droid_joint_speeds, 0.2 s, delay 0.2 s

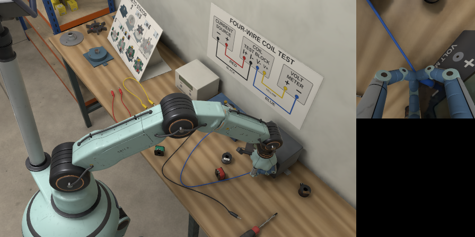R joints 27 51 66 8 51 -34, 571 -287 36, 9 0 -100, 99 5 9, 0, tips 0 -5 134, 9 3 133, -7 0 133. Torso joints 265. Base. Camera -86 -629 1173, 38 51 -77, 80 -60 0

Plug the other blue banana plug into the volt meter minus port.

[0.00, -0.02, 0.05, 0.00, -0.02, -0.01, 0.95, 0.000, -0.074, 0.055, 0.058, 0.034, 0.071, -0.059, 0.034, 0.071, 0.000, 0.000, 0.000, 0.00]
